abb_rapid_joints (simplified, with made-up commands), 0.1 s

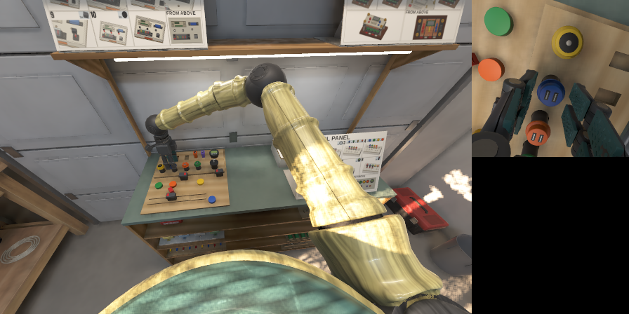R joints 108 -1 58 79 -63 -63 -18, 757 219 920, -1 1 -100, 100 -6 -1, 43. Torso joints 665. Base. Head -10 44. Camera 131 -14 1518, 71 -12 -69, -17 -98 0
MoveAbsJ [107.7,-1.5,57.6,78.9,-63.1,-63.1,-18.0], v10, fine, tool0;
g_MoveTo 43.3;
Set_torso [665.1];
Set_base [0.0,0.0,0.0];
Set_head [-10.0,44.0];

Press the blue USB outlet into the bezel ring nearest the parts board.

MoveAbsJ [107.4,-1.7,57.2,78.8,-63.2,-62.5,-18.0], v60, fine, tool0;
Set_base [0.3,0.0,0.0];
